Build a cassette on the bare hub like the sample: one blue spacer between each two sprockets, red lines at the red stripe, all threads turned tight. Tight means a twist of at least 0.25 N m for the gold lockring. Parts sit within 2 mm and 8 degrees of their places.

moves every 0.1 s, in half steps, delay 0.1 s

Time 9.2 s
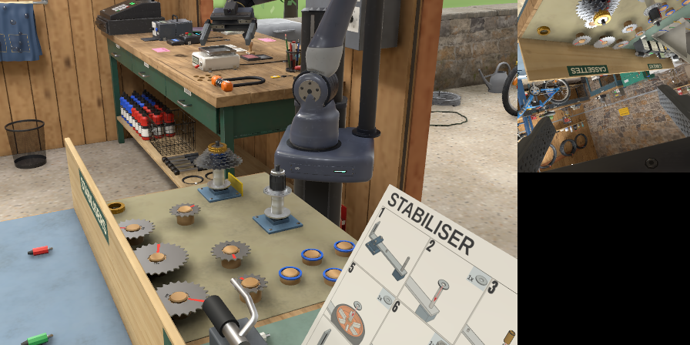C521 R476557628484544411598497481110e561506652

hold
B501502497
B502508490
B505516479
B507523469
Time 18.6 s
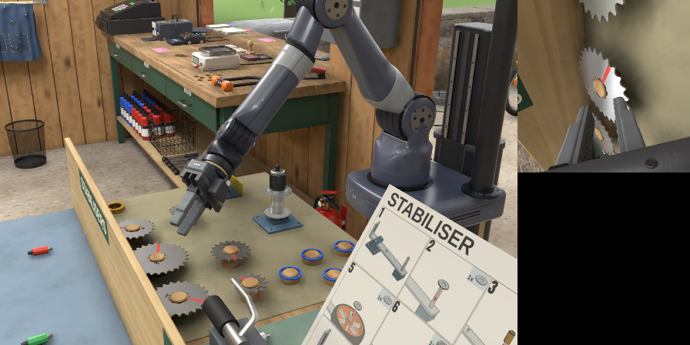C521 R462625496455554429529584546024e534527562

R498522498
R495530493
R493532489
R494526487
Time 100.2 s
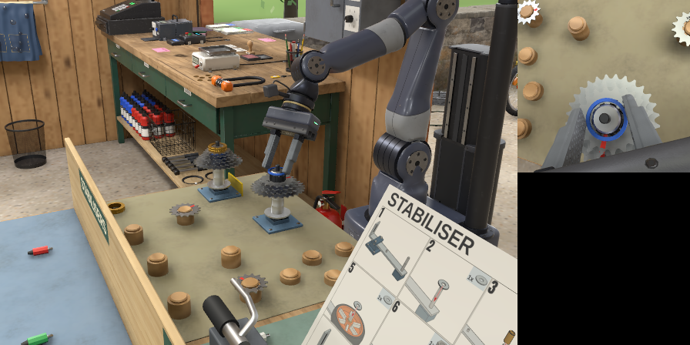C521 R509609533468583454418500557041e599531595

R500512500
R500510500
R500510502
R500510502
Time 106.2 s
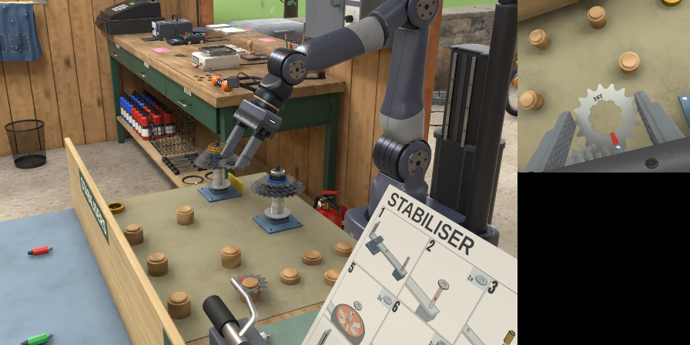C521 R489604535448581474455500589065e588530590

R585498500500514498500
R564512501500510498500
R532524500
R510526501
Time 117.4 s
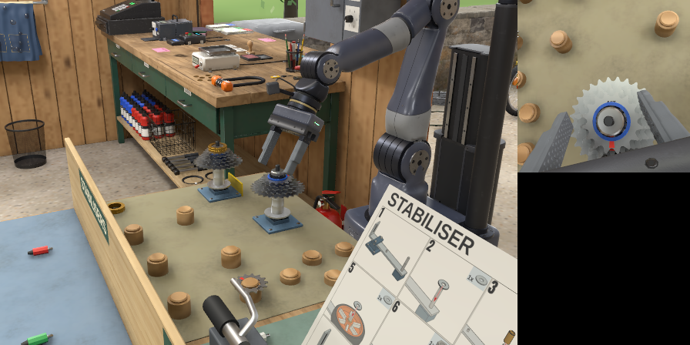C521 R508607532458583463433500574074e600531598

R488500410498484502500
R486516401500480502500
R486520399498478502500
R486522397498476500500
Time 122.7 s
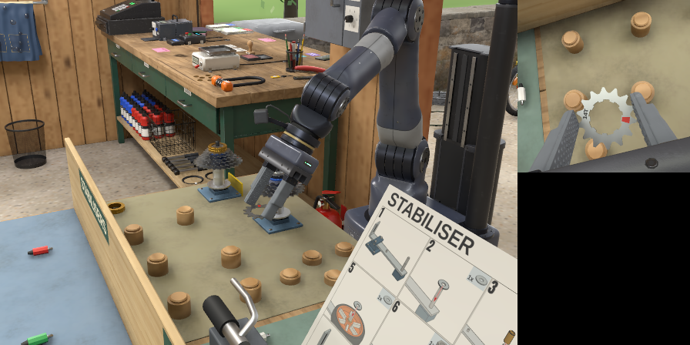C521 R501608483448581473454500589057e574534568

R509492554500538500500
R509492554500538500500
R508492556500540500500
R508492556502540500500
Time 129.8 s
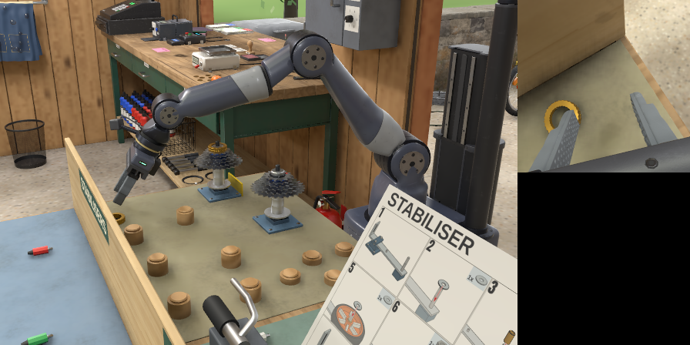C521 R418632550446583487477500597057e527555576

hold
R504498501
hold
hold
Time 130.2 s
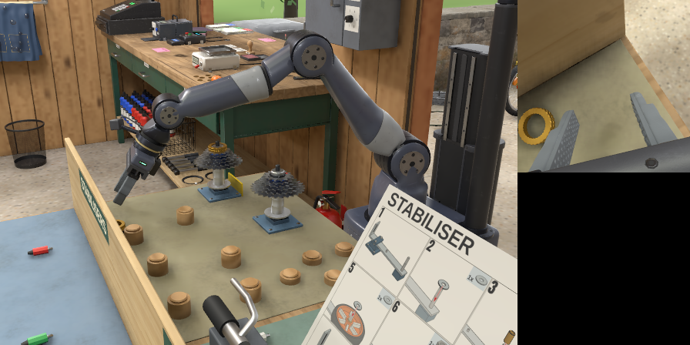C521 R418632549446583487477500597057e528555576

hold
R505490491
R510484475500498500500
R515486452500492502500
R517494436500486500500
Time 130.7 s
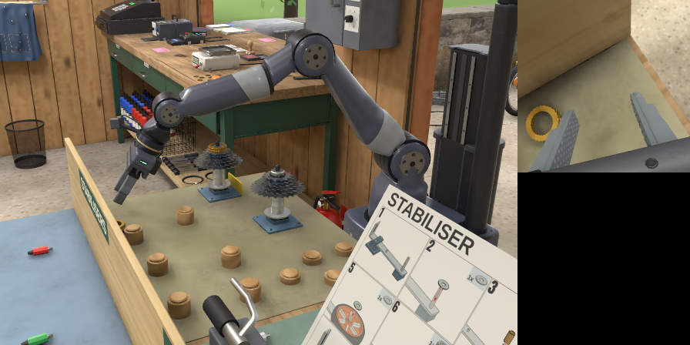C521 R419631547446583487476500597057e529555575

R520500428500484500500
R520504432500486500500
R513506447500490500500
R506508469
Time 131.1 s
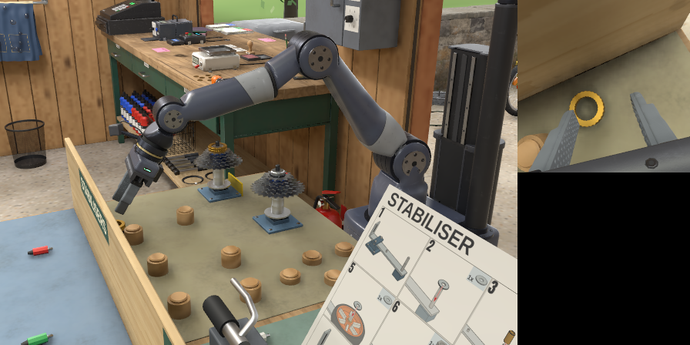C521 R423631532447583481466500594057e530555570

R504506486
hold
hold
hold
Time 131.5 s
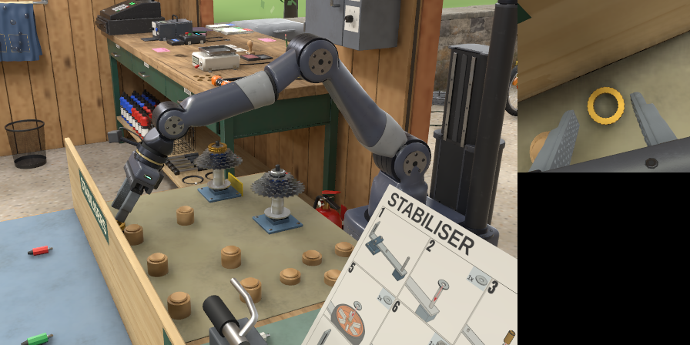C521 R424632527448583480464500593057e529556568

hold
R498508500
R494516499
R490522497500500502500
R490520497
R494516497
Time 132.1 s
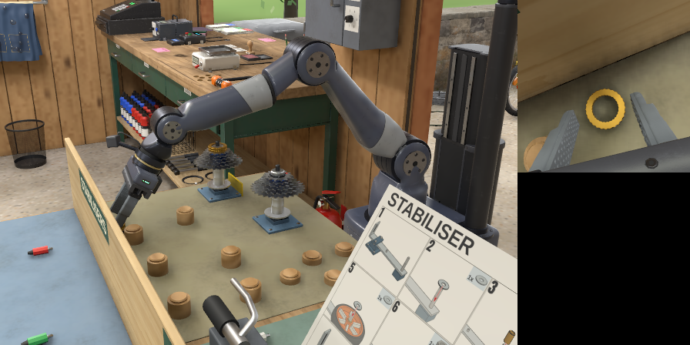C521 R422635527448583480464500593057e527558567

R496512499
hold
hold
hold
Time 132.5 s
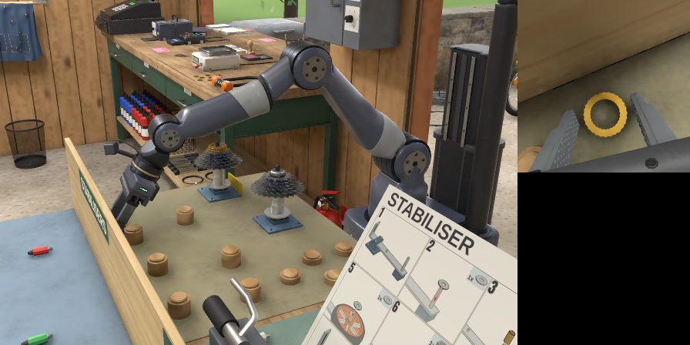C521 R421638526447583480464500593057e526560567

hold
R502498502498500500468
hold
hold
R502498500
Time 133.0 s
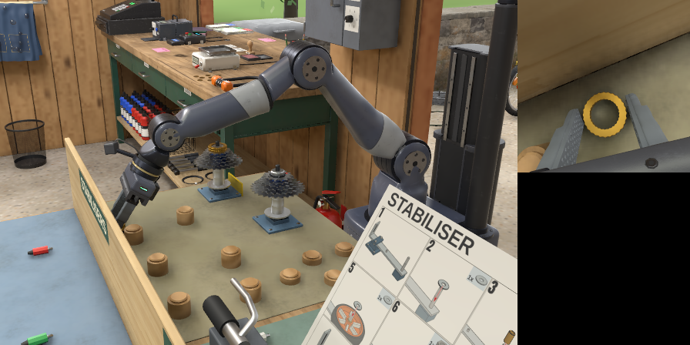C521 R421638527447583480464500593045e526560567

R502496500
R502486500
R502470502
R506450503
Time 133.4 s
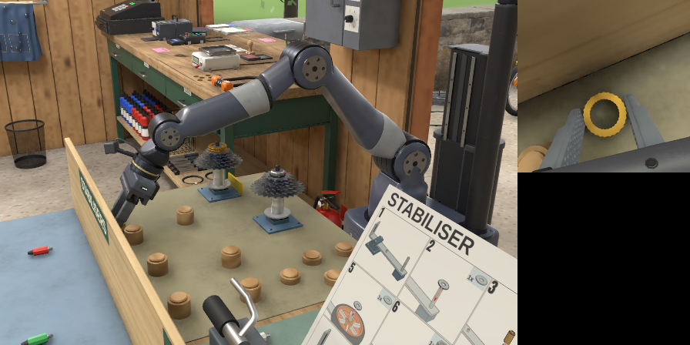C521 R421637526447583480464500593044e526559567

R512434502
R524420501
R540412504
R559418508
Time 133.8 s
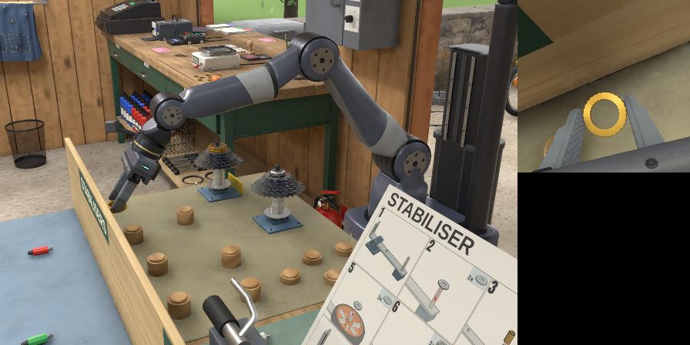C521 R424624527447582480464500593044e531554568

R578432509
R591450511
R597468512
R602478510
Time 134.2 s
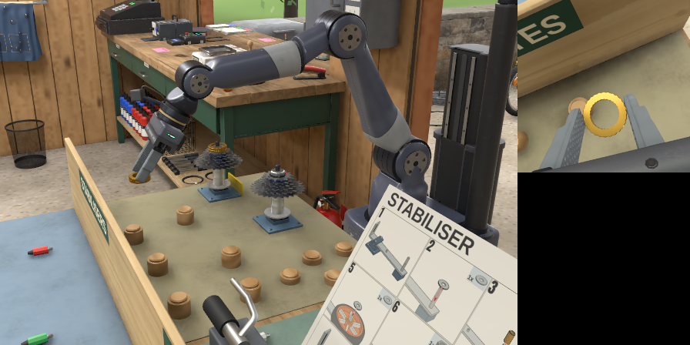C521 R439609528447582479464500593044e546543573

R606482511
R606486511
R606486511
R606486511
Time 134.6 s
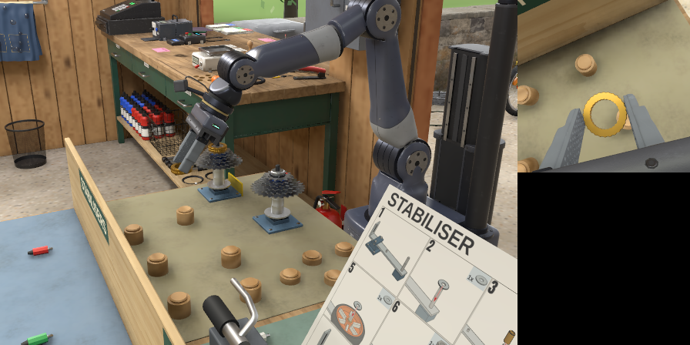C521 R462605530447582479464500593044e565534579

R605484513
R603484512
R602486510
R604486510
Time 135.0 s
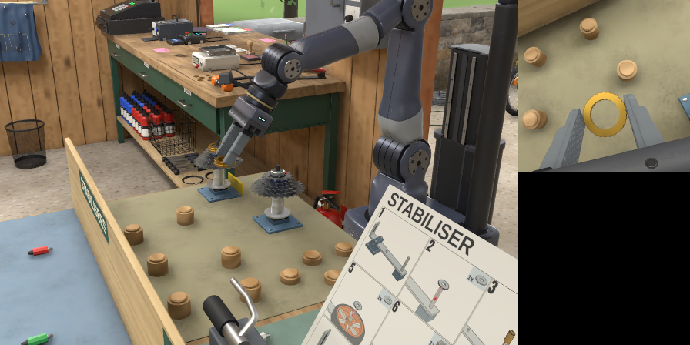C521 R481603532447582479464500593044e584530588

R598490510
R582502507
R562514505
R534524503
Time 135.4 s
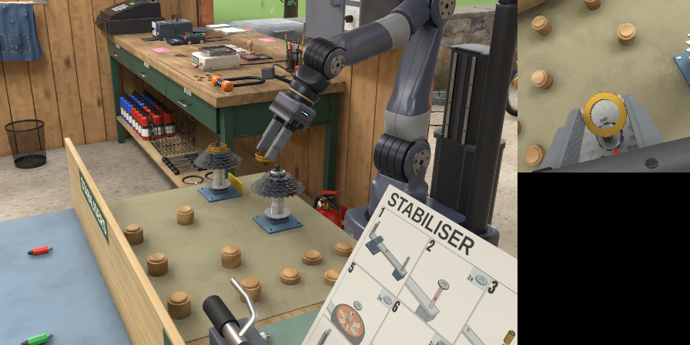C521 R505601534447582479464501593044e599531599

R510526501
R498518502
hold
hold
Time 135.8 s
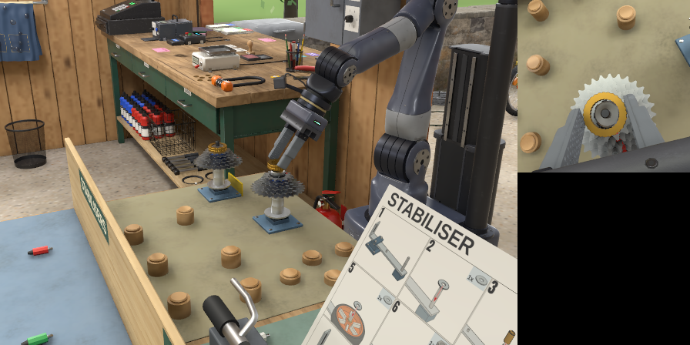C521 R509605535447583479464501593044e600532601

R500498500
R500500500
R500504500
R500508500
R500510500
R500512500
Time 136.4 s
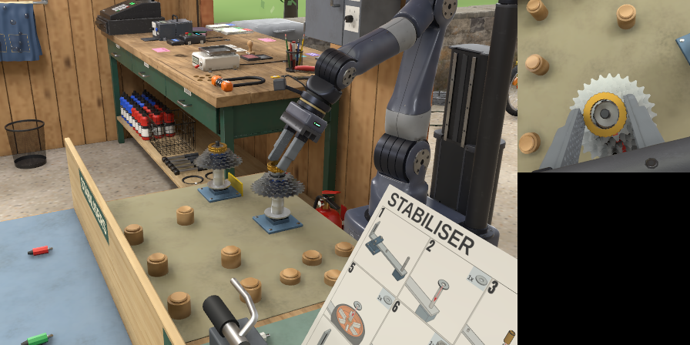C521 R509606535447583479464501593044e600532601

R500512500
R500510502
R500506502
hold
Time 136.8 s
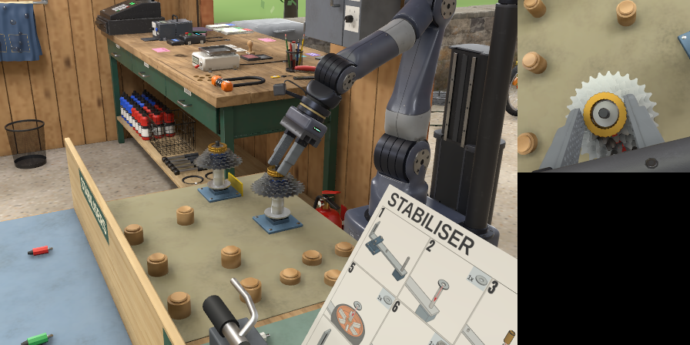C521 R509609535448583479464501593044e599531600

hold
R500500500
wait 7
R500500500500500500514
hold
hold
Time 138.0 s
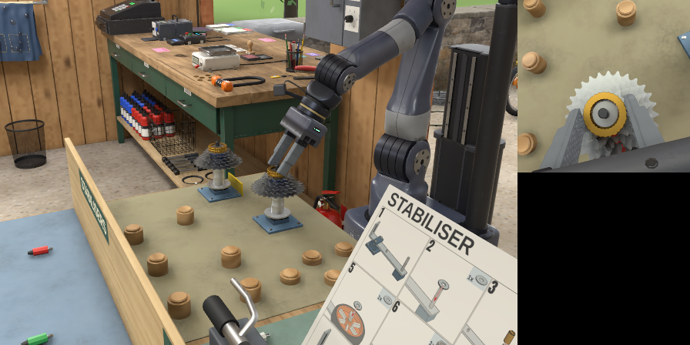C521 R509609535447583479464501593048e599531600

hold
hold
R500500502501500494500
R500502502504500488500
R500502502506500483500
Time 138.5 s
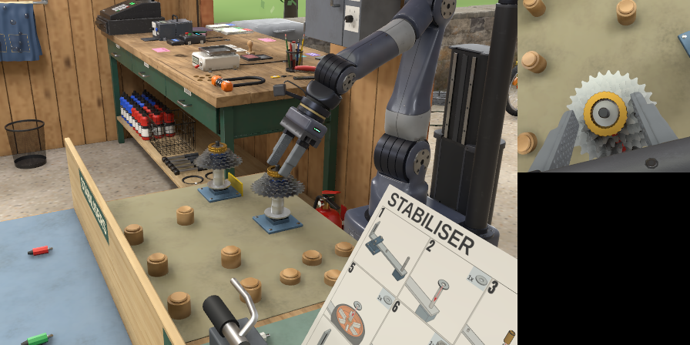C521 R509609535449583480464501593058e599531600

R502500500510500475500
R502500500512500469500
R502500502513500465500
R502500502513500465500
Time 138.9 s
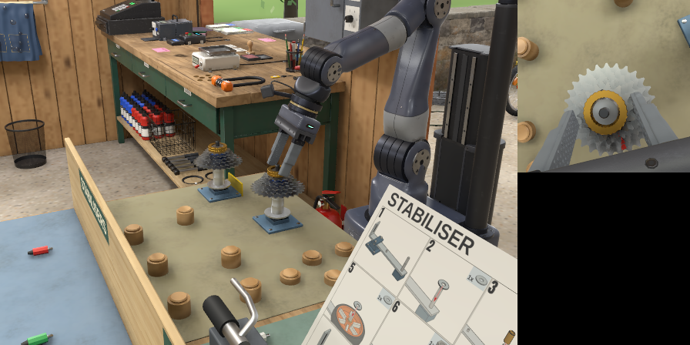C521 R510609535464592486464501593058e593531594

R502500502515500466500
R502500502513500467500
R502498500510500473500
R502498502509500481500
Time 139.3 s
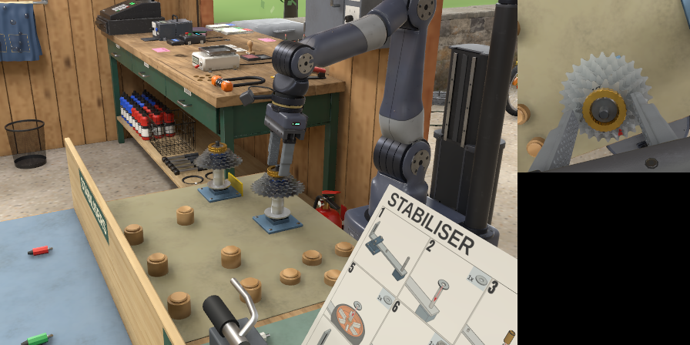C521 R510609535489599495464500593058e583531586

R502500502506500487500
R502500502503500492500
hold
hold
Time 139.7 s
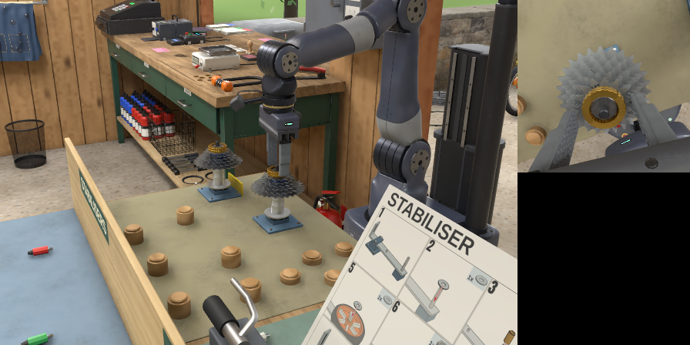C521 R510609535500600500464500593058e578531583

R500500500
hold
hold
R498502500
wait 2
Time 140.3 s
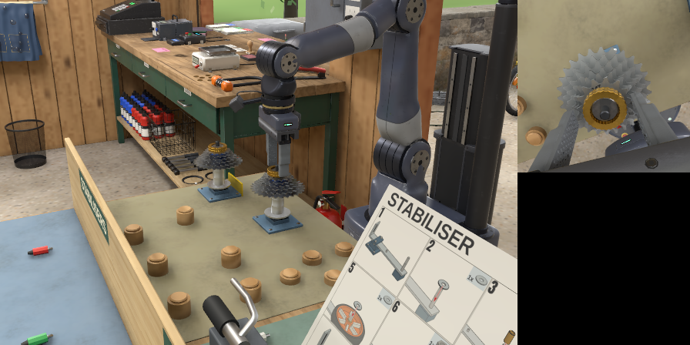C521 R510610535500600500464500593058e577531583

hold
R500502502
R499506504500500500467
hold
R502502502
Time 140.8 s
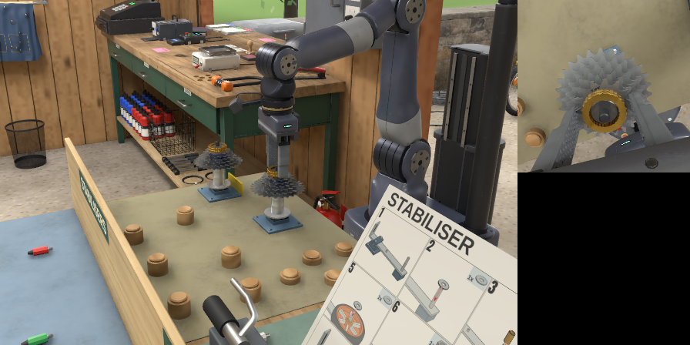C521 R510611535500600500464500593050e577531582

hold
hold
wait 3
R502500500500542502500
R502500500500584502500
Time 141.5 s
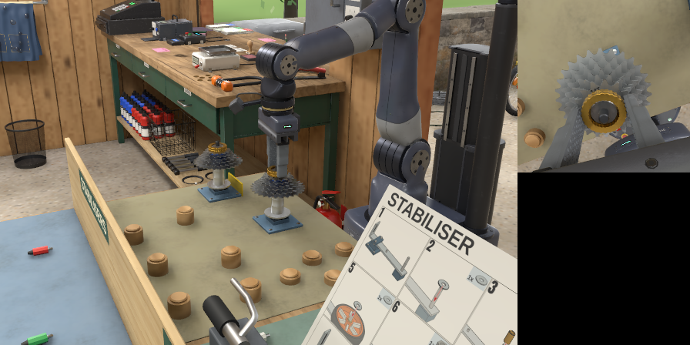C521 R510611535500600500464500593044e577531582

R502500500500600500500
R502500500500600500500
R502500500500602500500
R500500500500602500500
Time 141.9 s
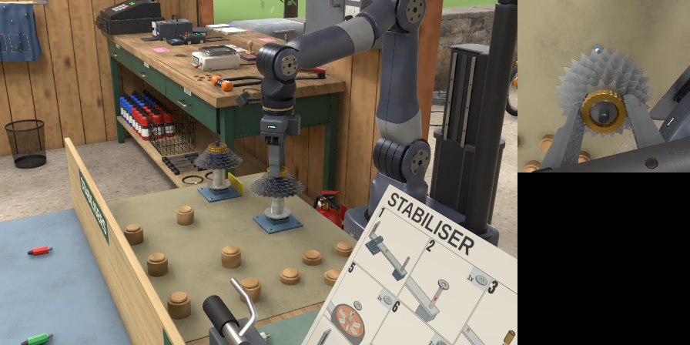C521 R510611535499600500521500598044e577531583

R500500500500602500500
R500500500500604500500
R500500500500602500500
R500500500500602500500
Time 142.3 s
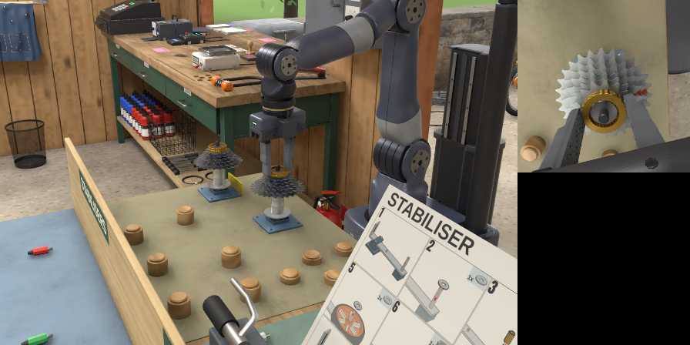C521 R510611535500600500588500548044e577531583

R500500500500600502500
R500500500500602502500
R500500500500602500500
R500500500500594502500
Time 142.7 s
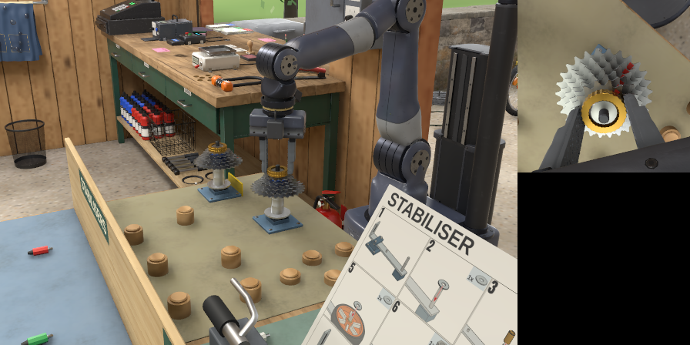C521 R510611535500600500597500475044e577531583

R498500500500558502500
R498500500500522500500
hold
hold
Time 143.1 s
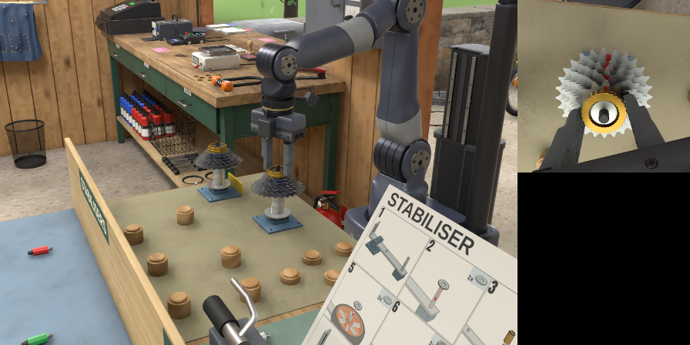C521 R510611535500600500576500435044e577531583

R500500500500500500500
hold
hold
hold
R500500500500500500500
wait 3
R500500500500500500510
R500500500500500500509
hold
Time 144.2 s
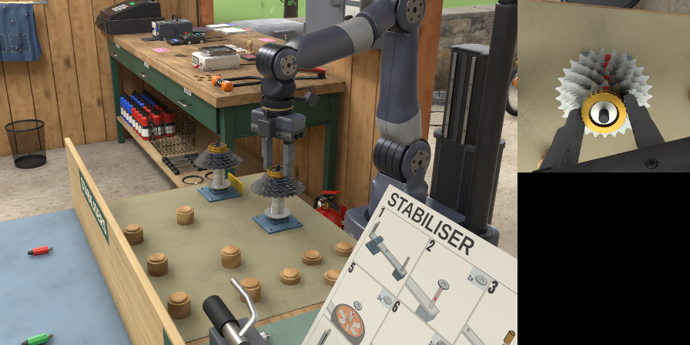C521 R510611535500600500576500435048e577531583

hold
hold
R500498502500470502500
R500498502500426502500
R500500500500396500500
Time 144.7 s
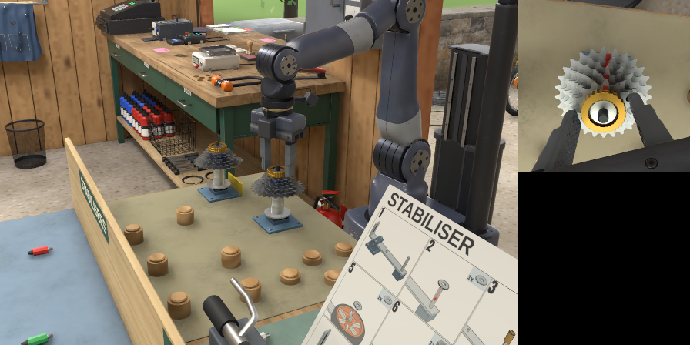C521 R510611535500600500577500436053e577531583

R500500500500392500500
R500500502500390500500
R500500502500390500500
R500500502500390498500
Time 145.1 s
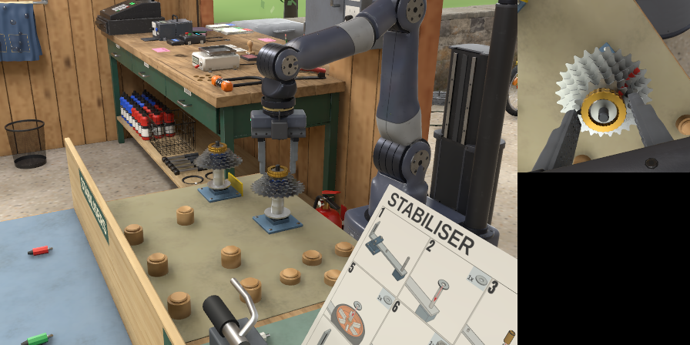C521 R510611535499600500599501517053e577531583

R500498502500390498500
R500498502500392500500
R500500500500392500500
R502500500500390500500
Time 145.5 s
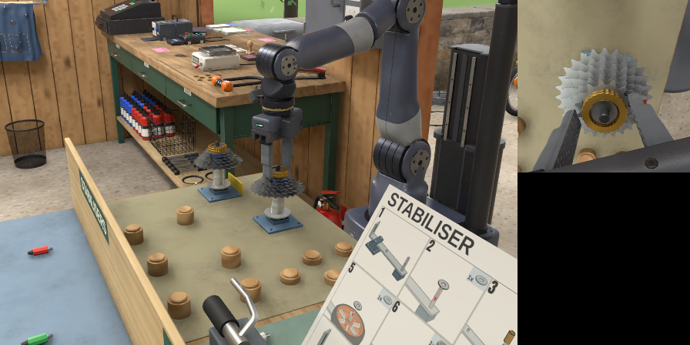C521 R510611535499600500555500583053e577531583

R500500502500390498500
R500498502500388498500
R500500500500390500500
R502500500498392500500
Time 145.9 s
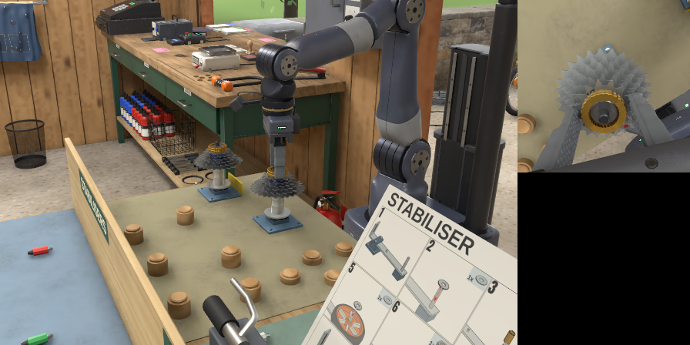C521 R510611535500600500486500599053e577531582

R502498502500390500500
R500498502500388500500
R500500502500388500500
R500500502500390500500
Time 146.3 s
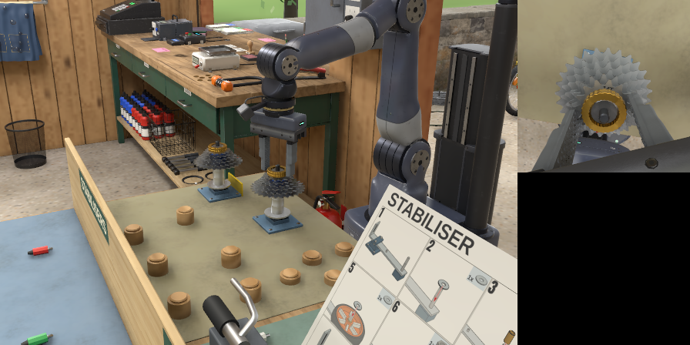C521 R510611535499600500412499548053e577531583

R500500502500392500500
R500500500500390500500
R500500500500390500500
R500498502500388500500
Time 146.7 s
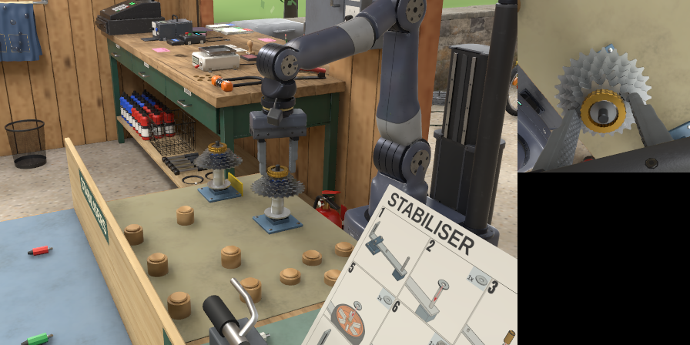C521 R510611535499600500405499468053e577531583

R500498502500390500500
R502498502500392500500
R502500500500390500500
R500500500500390500500
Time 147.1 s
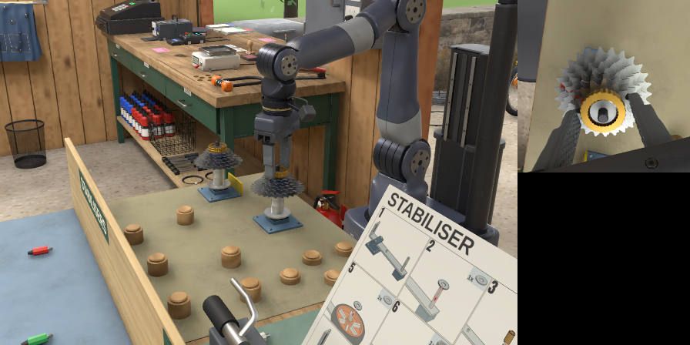C521 R510611535499600500460499409053e577531583

R500500502500388500500
R500498502500420500500
R500498502500464500500
R500500500500490500500
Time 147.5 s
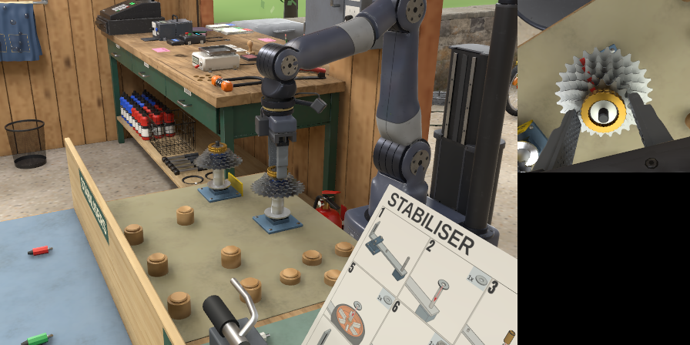C521 R510611535499600500532500405053e577531583

R500500500500498500480
hold
hold
hold
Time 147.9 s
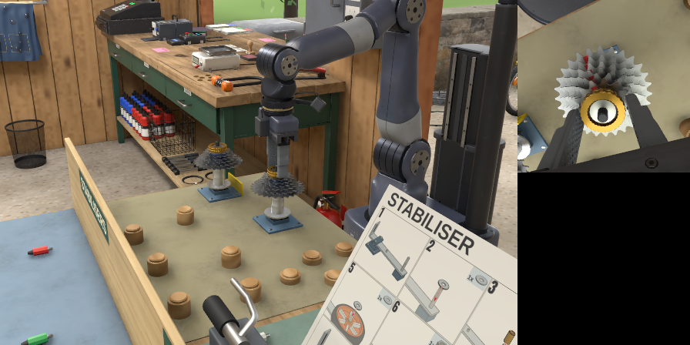C521 R510611535499600500536500407045e577531583

R502500500500502500500
R502500502500530500500
R502500502500574500500
R502500500500602500500
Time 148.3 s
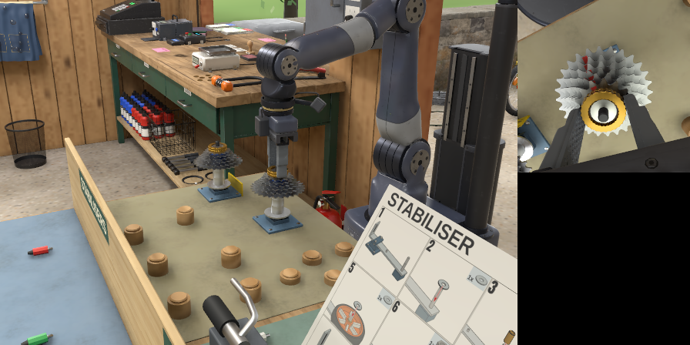C521 R510611535499600500528500404044e577531583

R502500500500610500500
R502500500500610500500
R502500500500612500500
R502500500500610500500
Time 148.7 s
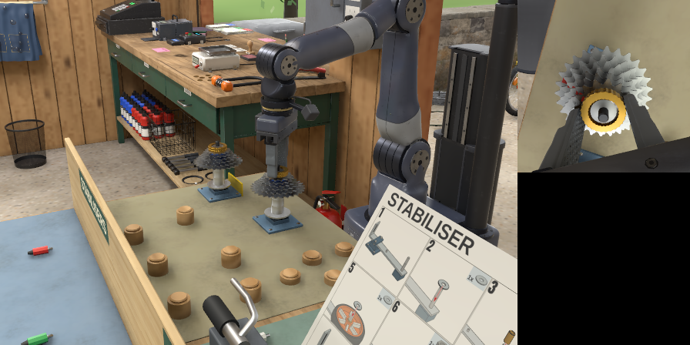C521 R510611535499600500452500412044e577531583

R500500500500610500500
R500500500500610500500
R500500498500612500500
R500500498500612500500
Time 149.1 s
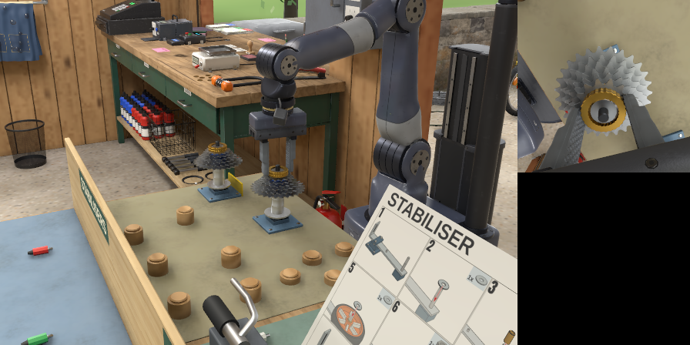C521 R510611535500600500403500475044e577531583

R500500498500612502500
R500500498500610502500
R498500500500612502500
R498500500500612502500
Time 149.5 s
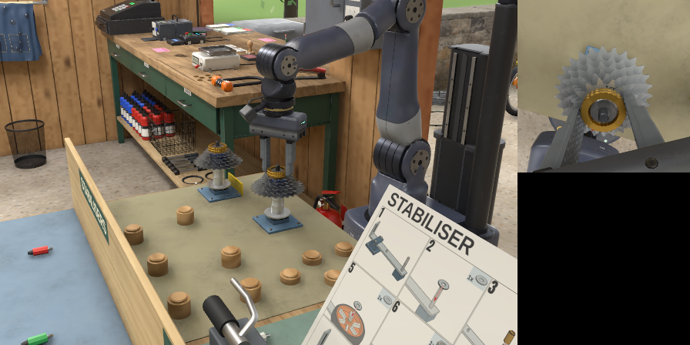C521 R510611535500600500416500554044e577531583

R498500500502612502500
R498500500502612502500
R498500500502612502500
R498500500502590502500
